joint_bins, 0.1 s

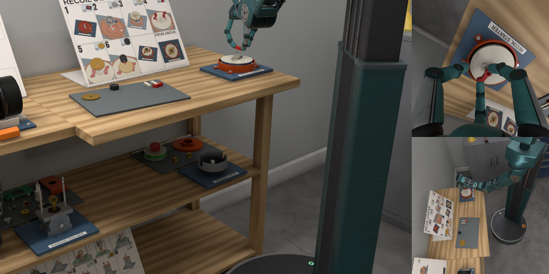R joints 74 38 73 -35 -91 -123, 163 -525 92, 0 0 -100, 75 67 0, 40, tips 0 -33 153, 22 13 153, -22 13 153. Torso joints 722. Base. Camera 351 1373 555, -3 -92 -40, -100 3 2

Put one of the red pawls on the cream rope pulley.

128 127 126 128 130 129 43 128 128 128 128 128 128 128 128 128 128 128 128 128
